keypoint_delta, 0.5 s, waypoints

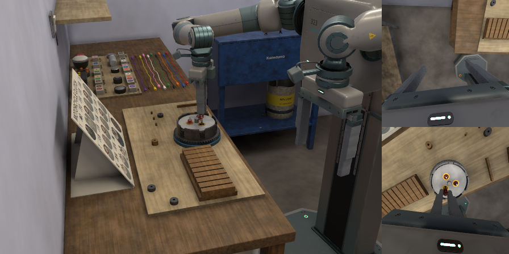R 27 616 1313, 0 100 0, 35 0 94, 15. L 276 472 766, 0 100 0, -41 0 91, 128. Base. Camera 1552, -1 46 89, 100 2 0

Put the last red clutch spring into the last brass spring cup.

R500513500505500514494501486 L500500500500500500500500500 B500500500
